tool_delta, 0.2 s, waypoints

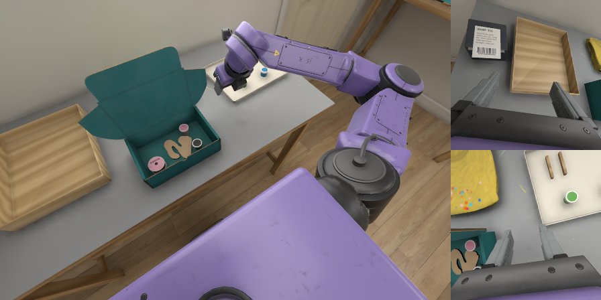R 1 432 468, -22 89 39, 86 -1 51, 49. L -565 379 33, -22 68 70, 88 -16 44, 94. Base. Camera 555, 0 88 47, 100 0 0

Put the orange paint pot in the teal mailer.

R533564517500506502500 L500500500500500500500 B500500500
